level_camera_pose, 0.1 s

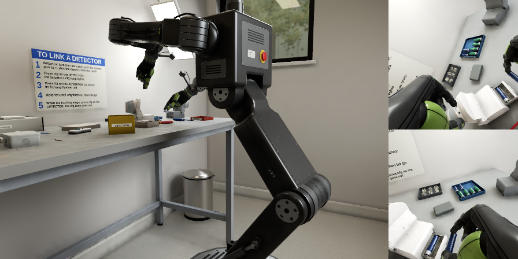R -150 56 1502, -65 71 -28, -40 -1 92, 19, tips 15 23 124, 15 71 125, 6 44 67, -10 41 59, -21 40 54. L -252 -60 1422, -21 97 -9, 40 0 -92, 11, tips 15 -28 125, 15 -66 126, 7 -43 74, -10 -40 66, -22 -39 60. Base. Camera 988, 0 12 99, 100 1 0
R463514625435571472460499592019t500500500i500500500m500500500r500500500l500500500 L437485605479597491540500408011t500500500i500500500m500500500r500500500l500500500 B500500500

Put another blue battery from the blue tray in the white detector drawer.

R463516625435571472460499592004t500503499i500497500 L437485606
